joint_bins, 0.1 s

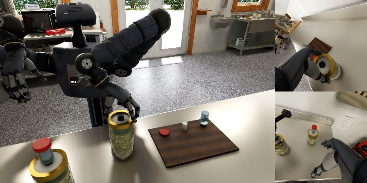R joints 120 31 -79 109 95 -82 85, 446 3 296, -11 31 -94, 99 10 -9, 96, tips 15 -12 123, 21 106 124, 4 106 125, -13 107 122, -28 104 102. L joints -30 144 41 119 107 -98 151, 429 288 179, 7 1 -100, 5 -100 -1, 89, tips 14 6 124, 24 -99 126, 6 -97 125, -11 -43 56, -22 -42 51. Torso joints 648. Camera 937 420 568, -87 -12 -48, -13 99 -2

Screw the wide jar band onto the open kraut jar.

118 132 129 132 124 142 132 255 128 128 128 128 128 128 128 128 128 128 128 128 128 128 128 131 122 129 135 119 133 115 198 129 127 127 127 128 128 128 128 128 128 128 128 128 128 128 128
